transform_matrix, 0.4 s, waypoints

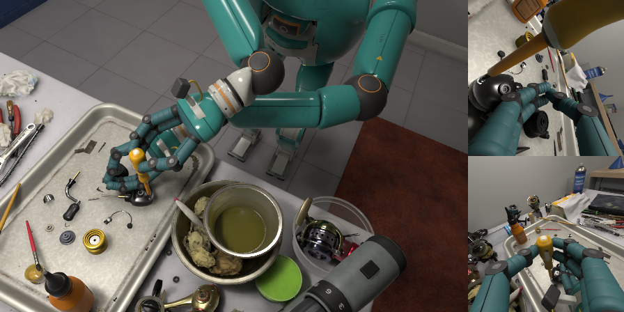R 782 -19 899, 76 -48 -43, -56 -82 -8, 17, tips 0 -18 145, 12 15 146, -12 16 146. L 796 -95 782, 81 -46 -35, 1 -60 80, 0, tips 0 7 145, 12 -1 145, -12 -2 146. Camera 1026 223 1375, -55 -20 -81, -46 88 9
right matrix: 0.319 -0.562 0.764 0.782 -0.300 -0.824 -0.481 -0.019 0.899 -0.076 -0.431 0.899; gripper: 0.017; thumb: 0.000 -0.018 0.145; index: 0.012 0.015 0.146; middle: -0.012 0.016 0.146
left matrix: 0.581 0.010 0.814 0.796 0.656 -0.598 -0.460 -0.095 0.482 0.801 -0.354 0.782; gripper: 0.000; thumb: 0.000 0.007 0.145; index: 0.012 -0.001 0.145; middle: -0.012 -0.002 0.146

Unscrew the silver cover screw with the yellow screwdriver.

right matrix: 0.321 -0.554 0.768 0.783 -0.289 -0.829 -0.478 -0.020 0.902 -0.069 -0.427 0.894; gripper: 0.002; thumb: 0.000 -0.002 0.138; index: 0.012 0.001 0.141; middle: -0.012 0.005 0.142
left matrix: 0.579 0.010 0.815 0.797 0.661 -0.591 -0.462 -0.094 0.477 0.807 -0.348 0.777; thumb: 0.000 0.004 0.144; index: 0.012 -0.003 0.145
